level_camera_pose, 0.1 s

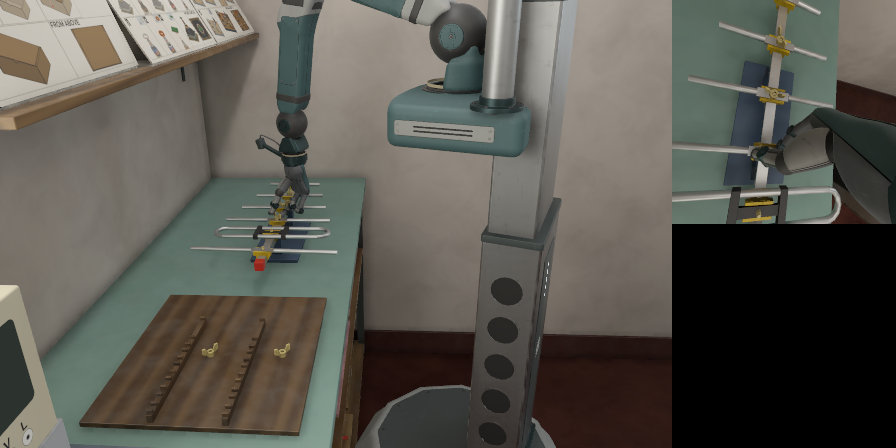R -147 527 1321, -38 80 -46, 52 60 61, 0, tips 46 31 122, 21 44 118, 6 44 74. Base. Camera 623, -1 39 92, 100 3 0
R463632580462580454552560561000t500500500i500500500m500500500 B500500500

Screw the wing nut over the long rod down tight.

R463626582479580444528560575002t499495501i500502501
